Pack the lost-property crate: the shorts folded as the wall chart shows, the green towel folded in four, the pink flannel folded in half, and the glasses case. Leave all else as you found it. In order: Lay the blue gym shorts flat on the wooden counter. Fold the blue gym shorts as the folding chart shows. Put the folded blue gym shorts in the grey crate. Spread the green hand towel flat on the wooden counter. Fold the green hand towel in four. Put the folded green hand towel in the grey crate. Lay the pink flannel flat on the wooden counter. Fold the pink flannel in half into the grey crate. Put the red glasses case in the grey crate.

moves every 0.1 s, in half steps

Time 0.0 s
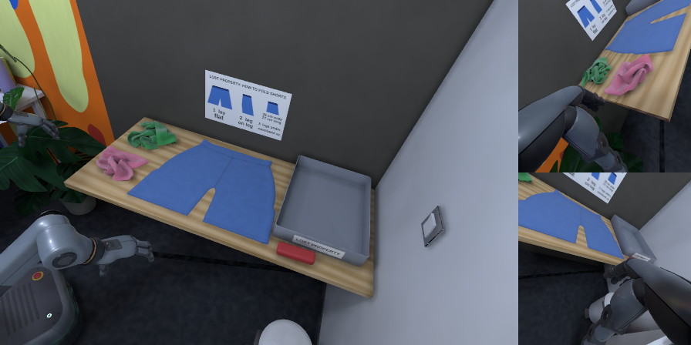C543 R427692353501600501577499563096t517487622i529606624m506607625r482607621e338687303 L298699479501600500423501436096t517513622i529394623m506393625r482393621e236706413

hold
B504500503
B513500509
B526500519
B539501529
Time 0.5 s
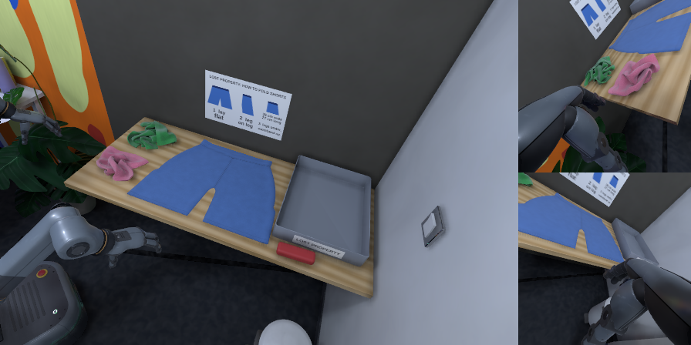C543 R431692359501600501576498565096t517487622i529606624m506607625r482607621e344687309 L299698483501600500424501435096t517513622i529394623m506393625r482393621e239706416

R506504510 L505504509 B549502537
B557502541
R500500504 L499502503 B561502542
B563503543
B562503544
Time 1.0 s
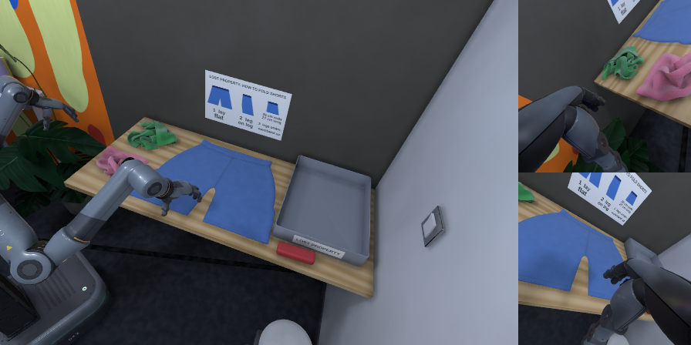C543 R453692409500600501565499576096t517487622i529606624m506607625r482607621e374687344 L304699510501600500435501424096t517513622i529394623m506393625r482393621e254706434

B558502540
B551502534
B542501529
B531501521
B518501511
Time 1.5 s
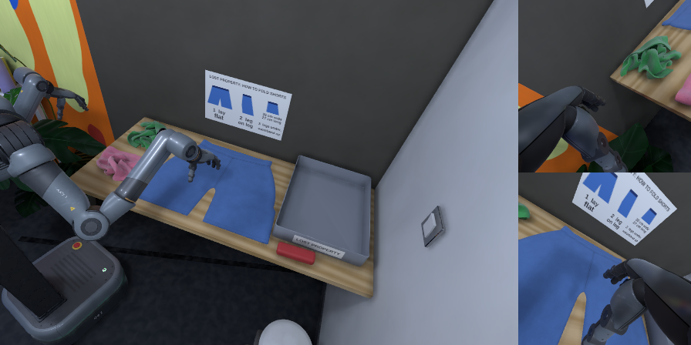C543 R466693451500600500555500583096t517487622i529606623m506607625r482607621e396687377 L305699533501600500445500416096t517513622i529394623m506393625r482393621e265706451

R498498492 L500496496 B506500503
L499496494 B500500494
B499500486
B500500478
R503500501 B500500470
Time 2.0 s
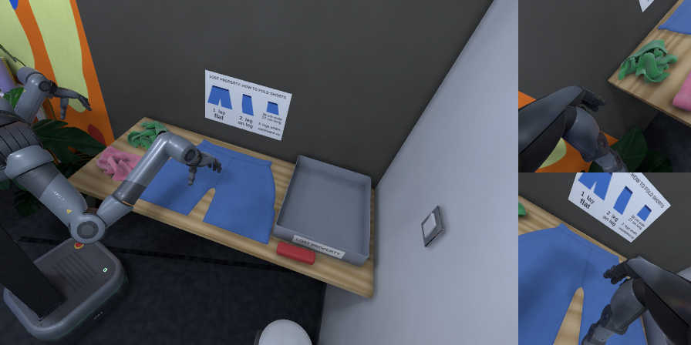C543 R468692445500600501558499581096t517487622i529606623m506607625r482607621e395687375 L310699533501600500442501418096t517513622i529394623m506393625r482393621e267706453

L504502502 B500500463
B500500456
B500500450
R499500498 B500500443
B500500438
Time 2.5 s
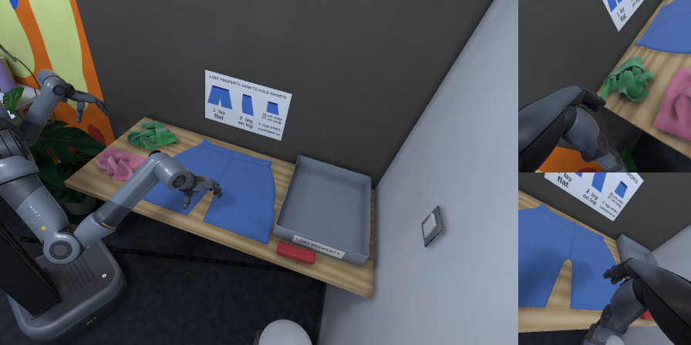C543 R470692413500600501572499569096t517487622i529606623m506607625r482607621e386687359 L332699529501600500428501430096t517513622i529394623m506393625r482393621e274706458

R499500498 B500500433
B500500428
L501498497 B500500424
R499500498 B500500420
L500500500 B500500418
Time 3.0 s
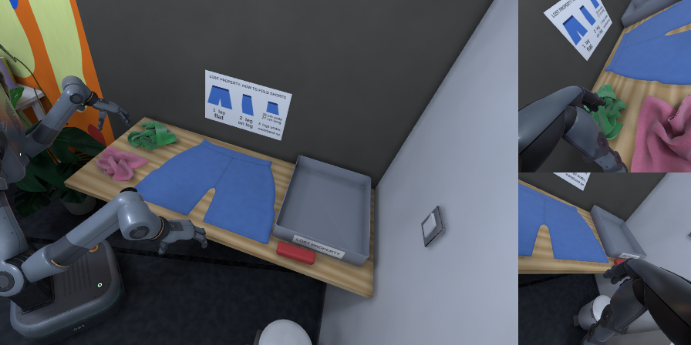C543 R463692370501600501587499549096t517487622i529606623m506607625r482607621e367687336 L358699516501600500413500450096t517513622i529394623m506393625r482393621e285706462

B500500416
B500500416
B500500415
B500500415
B500500417
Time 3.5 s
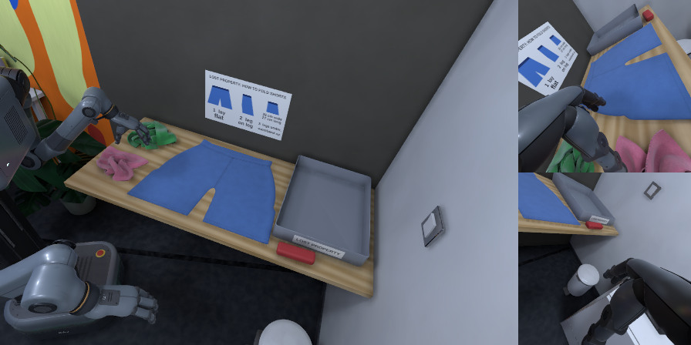C543 R440692320501600500598499520096t517487622i529606623m506607625r482607621e338687318 L386699492501600499402500480096t517513622i529394623m506393625r482393621e300706463

B500500419
B500500422
B500500425
B500500430
B500500435
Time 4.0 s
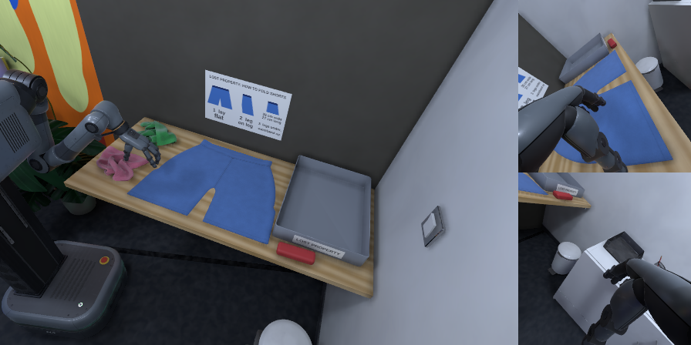C543 R403692280501600500599499489096t517487622i529606623m506607625r482607621e308687310 L404699460500600499401500511096t517513622i529394623m506393625r482393621e312706460

B500500440
B500500446
R503500501 B500500453
B500500460
L499500503 B500500467
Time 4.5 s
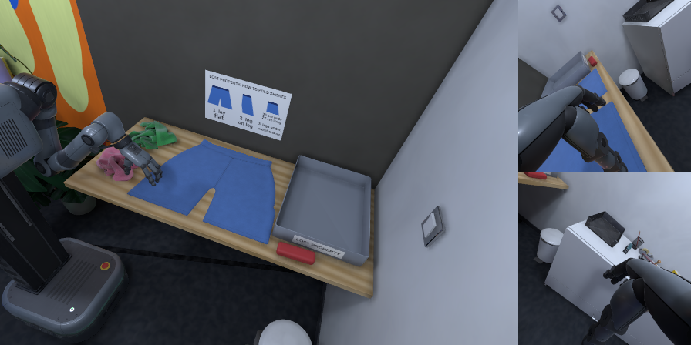C543 R377692262501600500596499471096t517487622i529606623m506607625r482607621e288687309 L410699440500600499404500529096t517513622i529394623m506393625r482393621e320706455

R501498502 B500500474
B500500482
L501500502 B500500490
R504500502
L501500502
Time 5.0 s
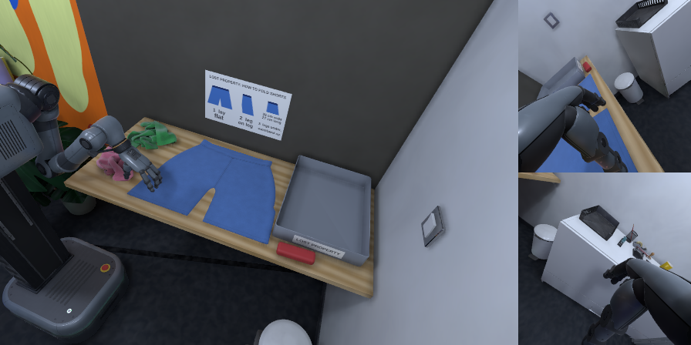C543 R369692259501600500594499466096t517487622i529606623m506607625r482607621e281687310 L411699434500600499406501533096t517513622i529394623m506393625r482393621e322706454

hold
hold
hold
R504500514t500504501i500496501m500496500r500496500 L508498505t500496501i500504501m500504500r500505500e510502508
R509500532500498500500t500509502i499491501m500490500r501490500 L516498511t500491502i499509501m500510500r501510500e520504518
R517500553t500510501i499489501m500488500r501488500 L525498518t500490501i499511501m500512500r501512500e532506530
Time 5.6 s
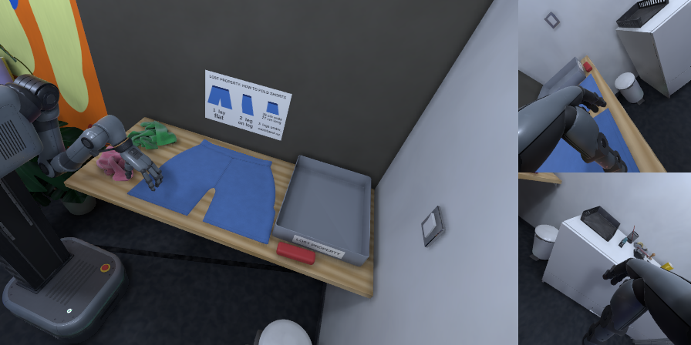C543 R370692261501600500594499467096t517490623i529603624m506605625r482604621e281688311 L412699435500600499406501533096t517510623i529397624m506396625r482396621e325707456

R524500567500496500500t500512500i499488500m500488500r501489500 L532496523t500488500i499512500m500512500r501512500e541506538
R527500581500494500500t500512500i499488500m500488500r501488500 L539494530500498500500t500489500i499512500m500512500r501512500e547502544
R529500592t500512500i499489500m500488500r501488500 L544494535t500488500i499511500m500512500r501512500e546498547
R531500596501496502500t500506500i500498500m500498500r501493500 L545496536t500494500i500502500m500502500r501506500e545496548
R531502596501494502500t501518499i499491500m500496500r500495500 L543496537t501481499i499508500m500504500r500504500e541494550
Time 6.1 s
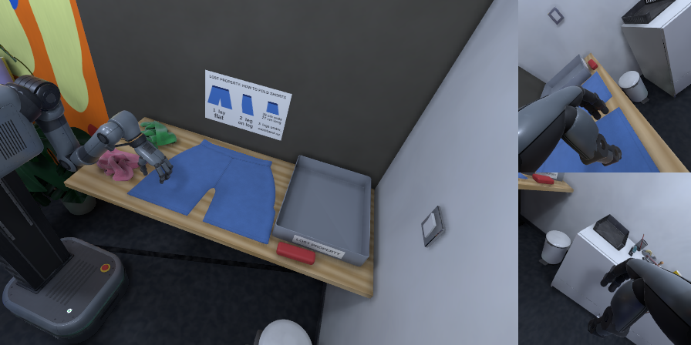C543 R378692284501600500596499471059t517509624i527584625m506585625r484584621e282691315 L423698444500600500405500533060t517491624i527416625m506415625r484417621e337707467

R531502596500494500500t500503500i500497500m500496500 L541496538t500497500i500503500m500504500r500502500e537492550
R530502594500494500500t500511499i499492499m500494499 L540496539t500491499i500507499e532488551
R530502594500494500500t499495500i500501500m500498500 L538496540500498500500t499505500i500499500e527486549
R530504594500494500500 L536498541i500499500e523488535
R530504594502494499500 L534498542
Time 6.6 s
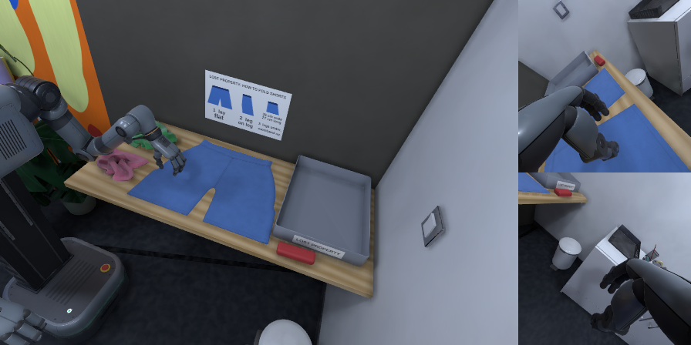C543 R385693308500600499597499475047t517517623i526579625m506581624r484581621e287694317 L433697453499600500405499532048t517484623i527420625m506419625r484418621e346704480

R532504593503494501500 L533498543
R532504593501494502500 L529498545501498497500
R530504594500494500500 L528500548
R530502594500494500500 L524500549500498500500
R530502594500494500500 L521500551
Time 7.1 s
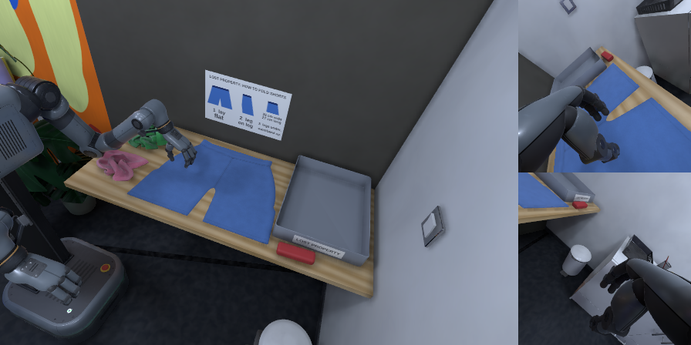C543 R393694333500600499598500481052t516513623i527581625m506581625r484581621e298696320 L441697465500600500405500531052t517487623i527419625m506419625r484418621e350702484

R529504592502494499500 L519500552
R527506593502494499500 L517500553
R522506596500492500500 L515502554
R516504598500492500500 L515502556
R512506600503492501500 L514502559
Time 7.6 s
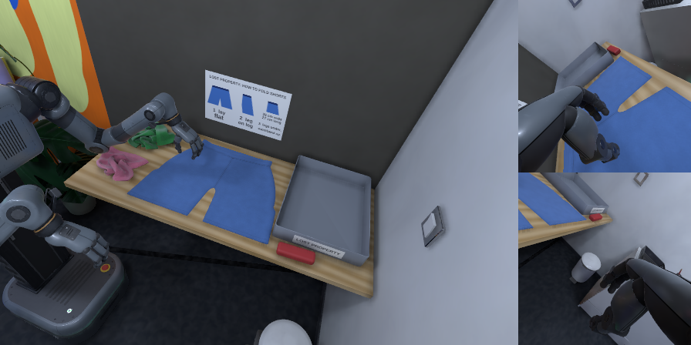C543 R401695361500600499599500487052t516513623i527581625m506581625r484581621e312697327 L446697481500600500405500531052t517487623i527419625m506419625r484418621e353699488

R509506602503492501500 L512502560
R503508603500492500500 L512506560
R500508602500492500500 L512506560
R498508603502492499500 L512508560
R497510604502492499500e542492531 L513508562
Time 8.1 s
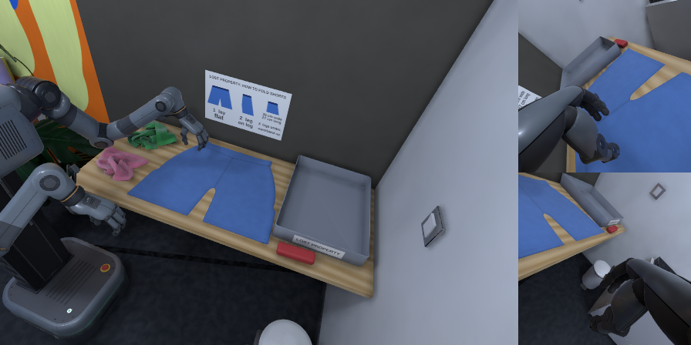C543 R402697389500600500600500494052t516513623i527581625m506581625r484581621e322698338 L450699498500600500405500531052t517487623i527419625m506419625r484418621e355696494

R496512603500492500500e551482516 L512508563
R496512600500492500500e561470508 L511510561500500500500
R494512601502492499500e566460505 L512512560
R495514598502492499500e571452507 L513512562
R495516594503492501500e573448513 L512514560
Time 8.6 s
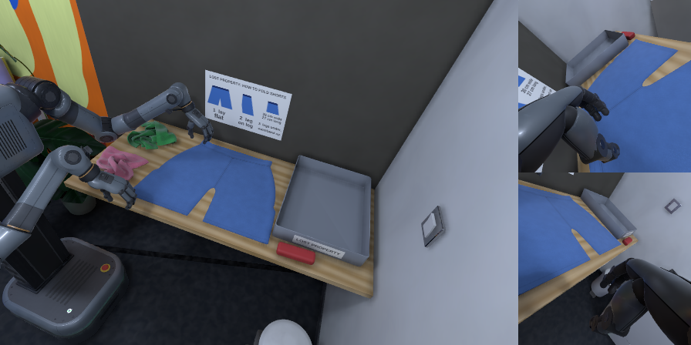C543 R400701417501600499600499502052t516513623i527581625m506581625r484581621e339689341 L454702515500600500405500531052t517487623i527419625m506419625r484418621e357692499

R497516593501492502500e567448523 L512514560
R499520589501492502500e548464541 L513516557
R500526586502492499500e525484555 L513524557
R499540582502494499500e510498557 L513540557
R499552577502494499500e513490550 L514552555
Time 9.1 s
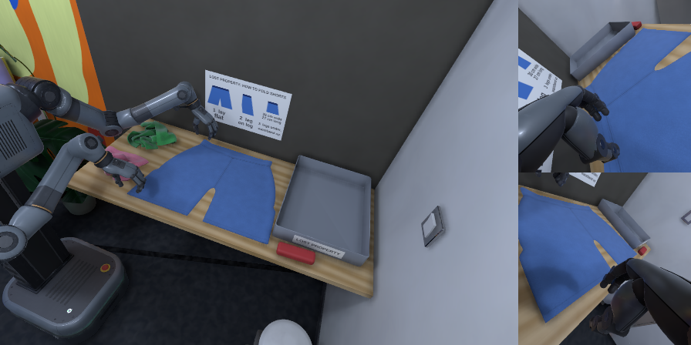C543 R400708441500600499600500508052t516513623i527581625m506581625r484581621e351681353 L457708531500600500405500530052t517487623i527419625m506419625r484418621e361687504

R500558570e523474540 L512558548
R501556557503496501500e528466532 L512556540499502498500
R502544543503496501500e526466524 L508546530
R500530528e520472518 L505530520
R498514513e510484508 L502512511
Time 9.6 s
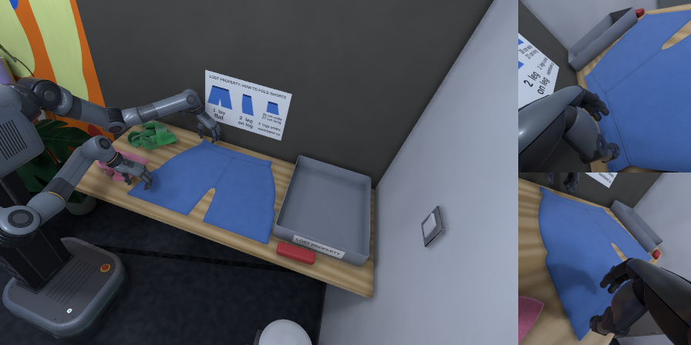C543 R400721454500600500599500512052t517513623i527581625m506581625r484581621e357674362 L460721541500600499405500531052t517487623i527419625m506419625r484418621e364684505

hold
R500500500
L499500498
hold
hold
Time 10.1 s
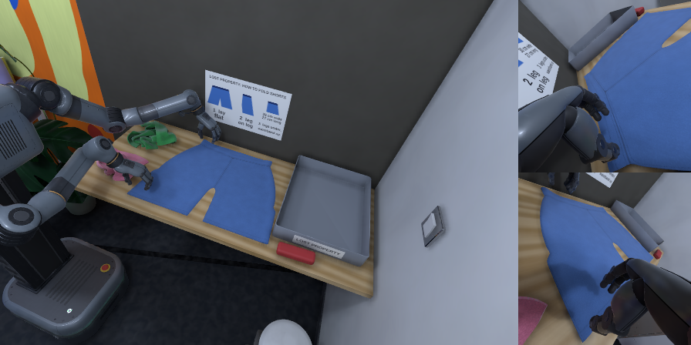C543 R400722455500600500599500512052t516513623i527581625m506581625r484581621e357673362 L460722542500600500405500531052t517487623i527419625m506419625r484418621e364684505

R499502498 L500502500
R499506498e508490498 L500506500
R498510501e512484500 L500512500
R498514501e510484501 L498516501
R498518501e507488500 L498518501
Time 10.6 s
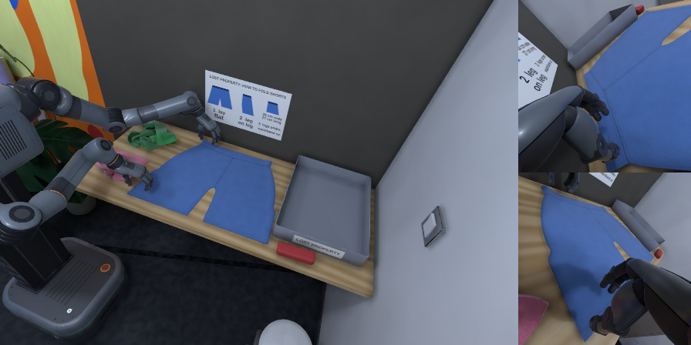C543 R400724455500600500599500512052t516513623i527581625m506581625r484581621e359671362 L460724542500600500405500531052t517487623i527419625m506419625r484418621e364684505

R498518501499498498500e505490501 L497520502
R498518501e506490503 L498520501
R498516501500500500500e506490503 L498516501
R498512501e504494502 L499512498
R499508498 L500508500
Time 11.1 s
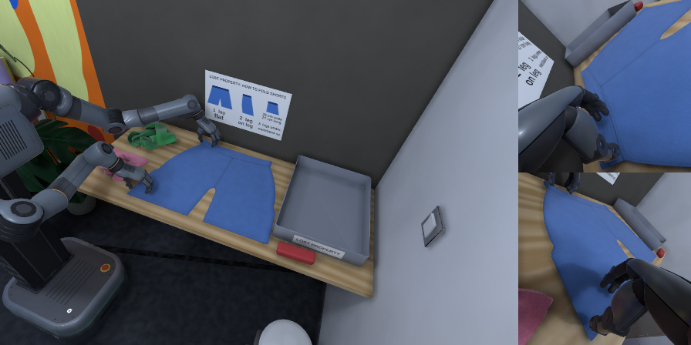C543 R399729456500600500599500513052t516513623i527581625m506581625r484581621e360668363 L459729542500600500405500531052t517487623i527419625m506419625r484418621e364685505

R499504498 L498504501
hold
hold
hold
L500502500
R500502500 L499504498
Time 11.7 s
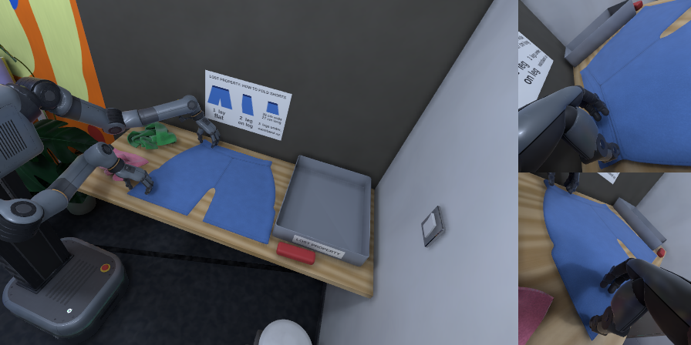C543 R399729456500600500599500512052t516513623i527581625m506581625r484581621e360668363 L459730542500600500405500531052t517487623i527419625m506419625r484418621e364685505

R500506500 L499504498
R500506500 L500504500
R500506500 L500506500501500502500
R500506500 L500506500
R499506498 L500504500
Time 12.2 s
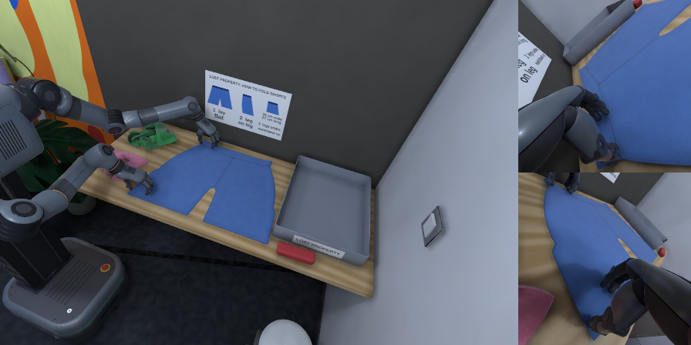C543 R399731456500600500599500513052t516513623i527581625m506581625r484581621e360669363 L459731542499600500405499531052t517487623i527419625m506419625r484418621e364685504

R499504498 L500504500
R500504500 L499504498
R500506500 L499506498
R500506500 L500506500
R500506500 L500506500
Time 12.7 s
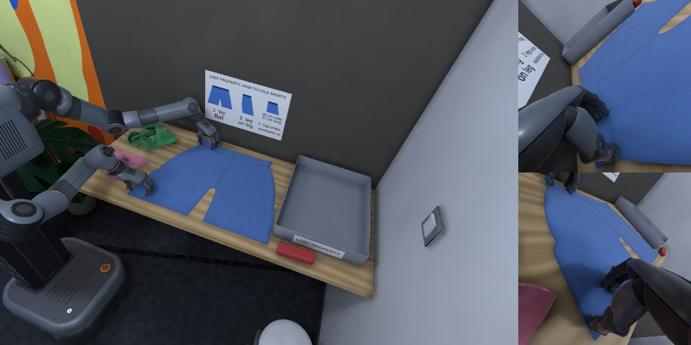C543 R399732456500600500599500512052t516513623i527581625m506581625r484581621e359669363 L459733542499600500405499531052t517487623i527419625m506419625r484418621e364685504

R499506498 L500504500
R499504498 L500506500
R500504500 L500506500
R500506500 L500506500
L500506500
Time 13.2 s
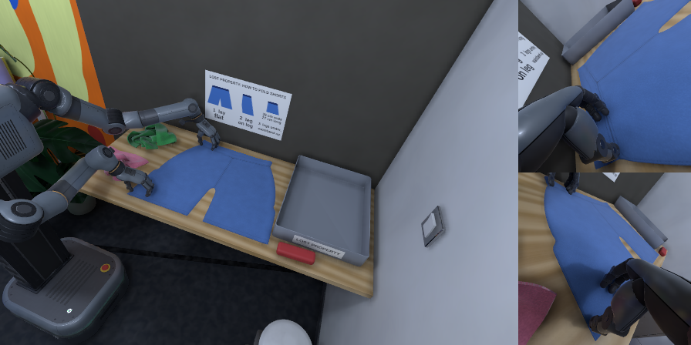C543 R399733456501600500599499513052t516513623i527581625m506582625r484581621e359670363 L459734542500600500405500531052t517487623i527420625m506419624r484418621e364685504

L500508500
R500506500m500499500 Li500499500
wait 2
Rt500505500i500495500m500495500r500495500 Lt500495500i500505500m500504500r500505500
hold
Rt500505500m500495500r500495500 L500508500t500495500i500505500m500505500r500505500
R499508498t500504500i499495500m500495500r500495500 Lt500495500i500505500m500504500r500505500
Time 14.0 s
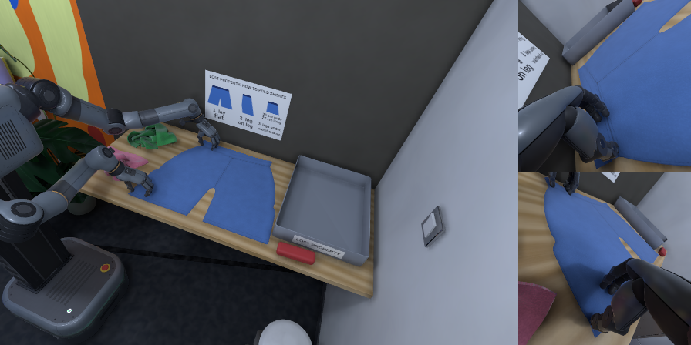C543 R399733456501600500599499512045t516516623i526579625m506578625r485576621e359670363 L460734542500600500405500531045t516485623i526423625m506422624r485423621e365685504

Rt500504500i499495500m500495500r500495500 L497510499i500505500m500504500r500505500
R499506498t500504500i499494500m500495500r500495500 Lt500496500i500505500m500504500r500505500
Rt500504500i499494500m500495500r500495500 Lt500496500i500505500m500504501r500505500
R500508500t500504500i499493500m500495500r500495500 Lt501495500i499505500m500504501r500505500
Rt500504500i499493499m500495500r500495500 L497510502i499506500m500504500r500505500
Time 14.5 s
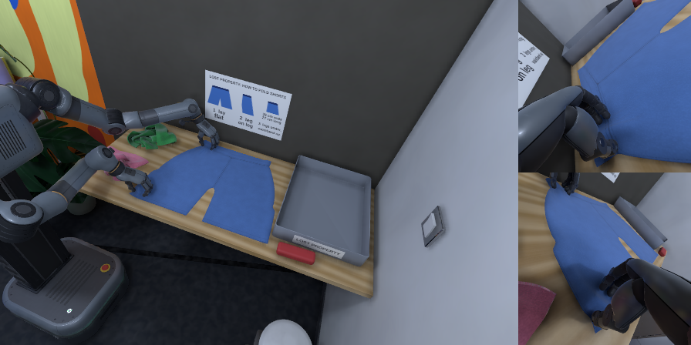C543 R400733456501600500599499513036t516521624i526575625m506573625r485569621e359670363 L460734542500600500405500531037t517481624i526428625m506428625r485431621e365685504

Rt500504500i499492499m500495500r500495500 Lt500495500i499506500m500505500r500505500
Rt500504500i500498499m500494500r500495500 Lt500495500i499507500m500505500r500505500
Rt500504500m500495500r500494500 Lt500495500i499507499m500505500r500505500
Rt500505500m500494500r501494500 Lt500494500i499508499m500505500r500505500
Rt500505500m500499500r501494500 L499510503t499494499i499507499m500505500r500505500
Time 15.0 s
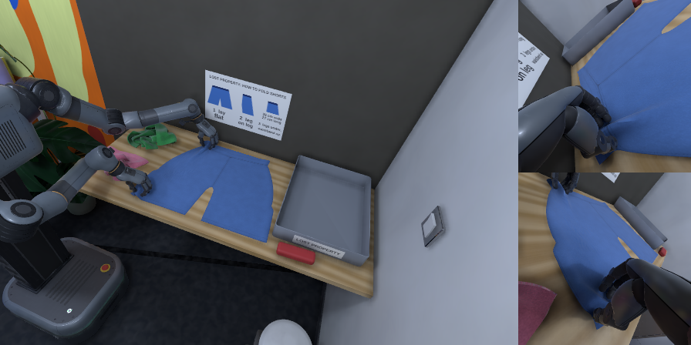C543 R399733456501600500599499513027t516526624i526572624m506568625r486560621e359670363 L459734542500600500405500531024t517476624i525436625m506435624r486439621e364685504

R499506498t501505500r501494500 Lt499494499m500505500r500506500
Rt501505500i500501501r501494500 Lt499494500i499506500m500505500r501506500
R500508500t500505500r501494499 Lm500505500r501506500
Rt500505500i500501500r501494499 Lt499495500i499506500m500505500r501506500
Rt500505500r500495500 Lt499493499i499507499m500505500r501506499
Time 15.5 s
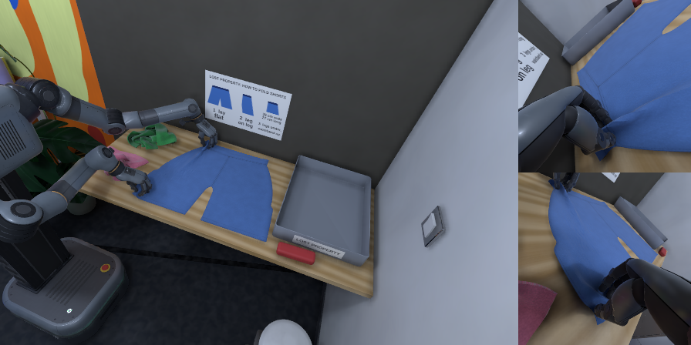C543 R399733456501600500599499513021t517533624i526572625m506569625r487551621e359670363 L459734542500600500405500531012t517470624i524443625m506441625r487447622e365685504

Rt500506500 Lt500493499i499507499m500505500r500505499
Rt500506500 Lt500493499i499507499m500505500
Rt500507499 Lt499498500i499506499m500505500
Rt500507499 Lt499497500m500501500
R502506499t500506499 Lt501481494i499510496m500505497
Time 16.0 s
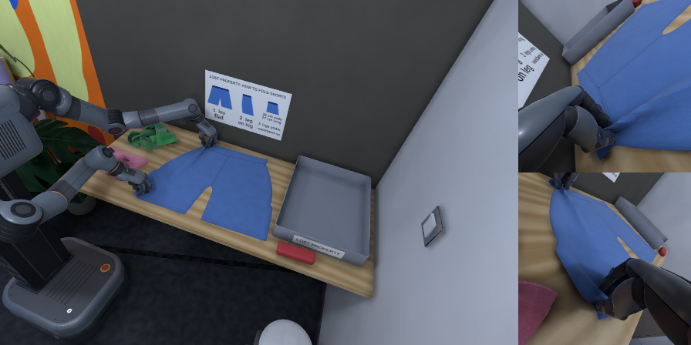C543 R399733456501600500599499513014t516540624i526572625m506569625r487549622e359670363 L460734542500600500405500531005t517469625i524449625m506446625r487452621e365685504

Rt500505500 Lt503466486i499518492m500510495
R500508500t500505500 L498510504t505457478i498524487m500513493
Rt502514494i499492498m500495498r499515499 Lm500512494
Rt504528486i499483496m500489497 L499508503
Rt506535477i498477493m500486495
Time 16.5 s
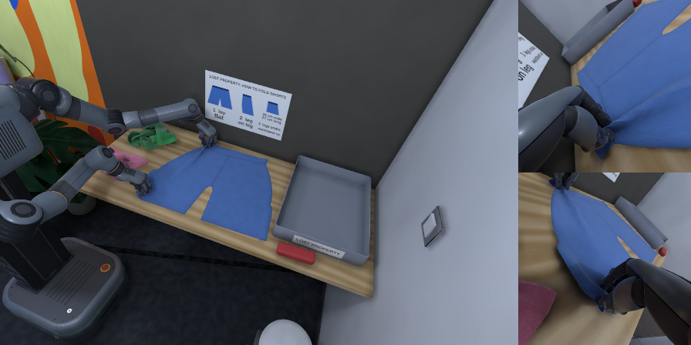C543 R399733456501600500599499513001t517550621i526569624m506567624r486559621e359670363 L459734542500600500405500531002t517466624i524448625m506447624r487452621e365685504

Rt505530481i498480494r500504500 L499510503i498526487
R501508497 L500510500m500512494
hold
hold
Lm500512494
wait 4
R499504498 L498504501
R497500499 L497500502
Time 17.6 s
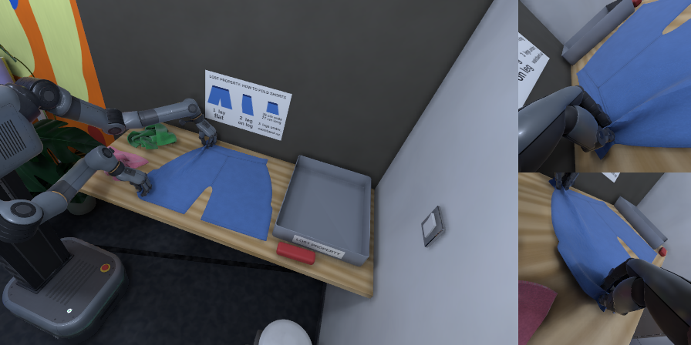C543 R399733456501600500599499513000t517551621i525568624m506567624r486563621e359670363 L459733542500600500405500531002t517466624i524448625m506447624r487452621e364685504

R496492500 L495492503
R492482502 L491484505
R490476503 L490476506m500512494
R489472504e512478500 L488472507
R489472502499500503500e519466500 L489470504t506459479
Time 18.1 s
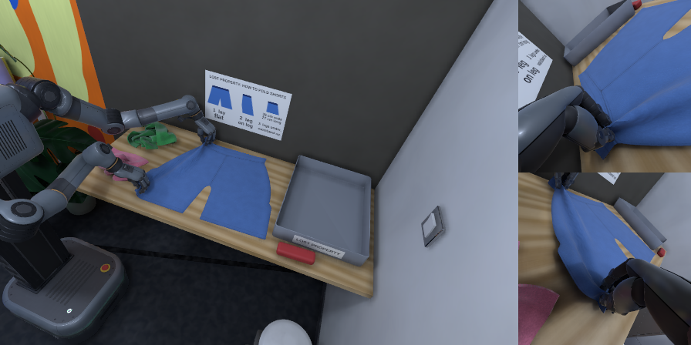C543 R397729456500600500599500512000t516551621i525567624m506567624r486563621e360668363 L457729543500600500405499531002t517466624i524448625m506447625r487452621e362685505

R489472502e517470501 L489472504
R489472504e515470503 L490472503
R489470504e516464504 L489470504
R488472503e513470502 L489470504
R488472503e513470502 L489472504
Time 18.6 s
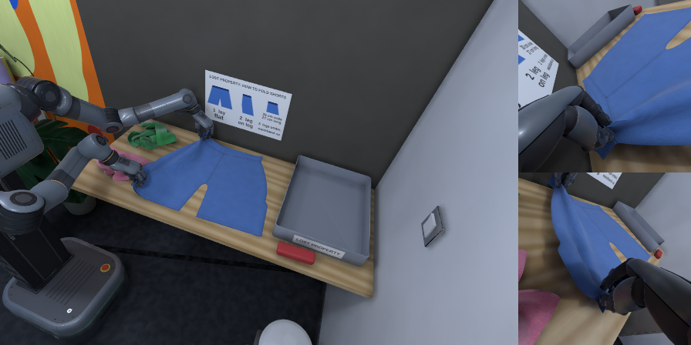C543 R394721457499600500599501512000t516551621i525567624m506567624r486563621e365659363 L454722544499600500405499531002t517466624i524448625m506447625r487452621e360685507

R489472504e514464504 L489472504
R488472503e511470503 L487472505
R489476502e508476502 L489474504
R492478502e506478503 L490478503
R494482501e506476503 L492482502
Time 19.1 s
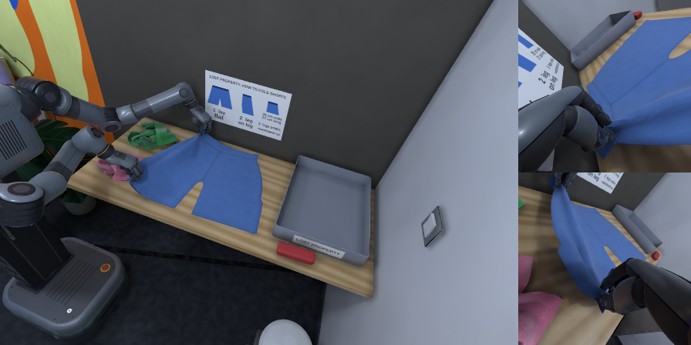C543 R392714458499600500599501512000t516551621i525567624m506567624r486563621e367652364 L451715545499600500405499531002t517466624i524448625m506447625r487452621e358685508

R494488501e506476503 L495488503
hold
hold
hold
hold
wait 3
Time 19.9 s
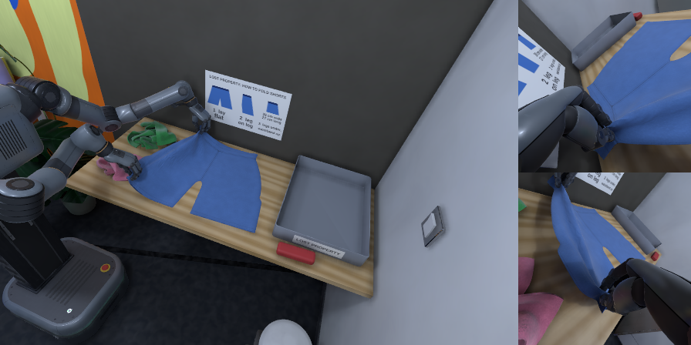C543 R391713458499600500599501512000t516551621i525567624m506567624r486563621e368649365 L451713545499600500405499531002t517466624i524448625m506447625r487452621e358685508

R502492499e503488501 L500496500500498500500
R505482497e506476499 L502494499
R509470495501502502500e509462495 L503492498501500502500
R511462496502502503500e510450497 L503490498502500503500
R516456495502502503500e509444499 L506488499502498503500
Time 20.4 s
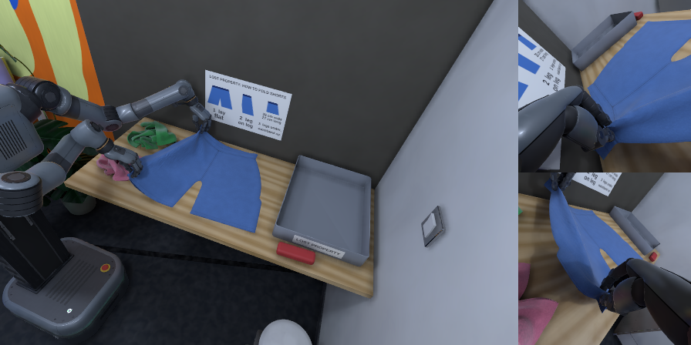C543 R393708458498600500599502511000t516551621i525567624m506567624r486563621e370641364 L452712545498600501405498530002t517466624i524448625m506447625r487452621e359684509

R520452495500504504500e505460492 L508490498502498503500
R522450494500504504500e503474494 L508488498502498503500
R524452493502502503500e503478489 L508488498500498504500
R527456491502502503500 L510488497500498504500
R527458491500502504500 L510488497502498503500
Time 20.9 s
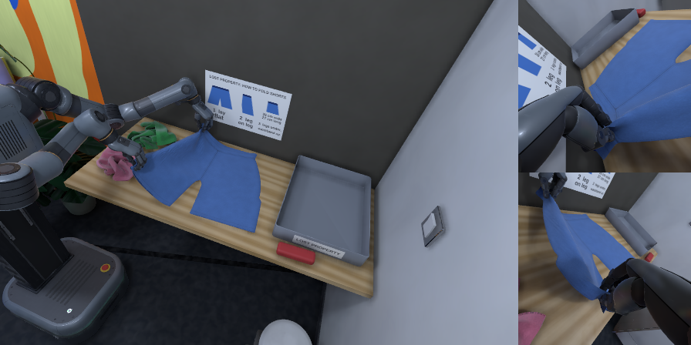C543 R399696457495600502599505509000t515551621i525566624m506567624r486563621e371633362 L454710544495600501404495528001t517466624i524448625m506448625r487452621e362682509

R530460492500504504500 L508490498502498503500
R530462492502504503500 L510490497502498503500
R532464491502502503500 L511490496502498503500
R533466490500502504500 L511490496503498505500
R535468489500504504500 L510492497501498506500
